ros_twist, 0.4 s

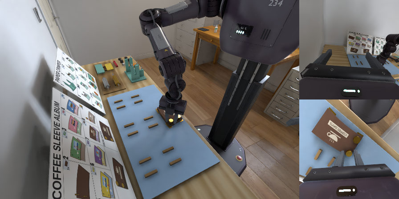R 435 -101 46, 0 0 -100, -45 90 0, 29. L 402 295 271, 86 -51 -7, -49 -86 14, 110. Base. Camera 803 205 571, -47 -60 -64, -77 64 -3

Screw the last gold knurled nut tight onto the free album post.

right_twist: {linear: {x: 0.000, y: 0.000, z: 0.000}, angular: {x: 0.01, y: 0.00, z: 1.96}}
right_gripper: {position: 0.029}
left_twist: {linear: {x: 0.000, y: 0.000, z: 0.000}, angular: {x: 0.00, y: 0.00, z: 0.00}}
left_gripper: {position: 0.110}
cmd_vel: {linear: {x: 0.000, y: 0.000}, angular: {z: 0.000}}
